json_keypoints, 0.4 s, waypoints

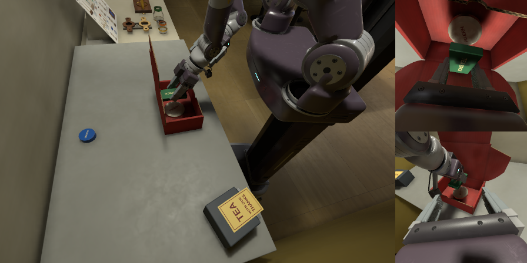R 306 -148 193, 65 65 -40, 72 -69 6, 94. L 419 -17 113, 55 14 -82, -23 97 1, 52. Base. Camera 382 521 615, -9 -57 -81, -100 3 9
{"right": {"points": [227.8, -225.1, 241.1, 264.6, -108.4, 189.5, 347.0, -186.9, 196.5]}, "left": {"points": [352.7, -33.8, 212.1, 410.2, 17.5, 113.5, 426.9, -52.1, 112.9]}, "base": [0.0, 0.0, 0.000]}

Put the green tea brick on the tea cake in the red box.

{"right": {"points": [228.2, -225.3, 241.0, 265.0, -108.6, 189.2, 347.4, -187.1, 196.4]}, "left": {"points": [353.7, -37.0, 161.9, 411.7, 12.6, 63.2, 427.5, -53.6, 62.7]}, "base": [0.1, 0.0, 0.000]}
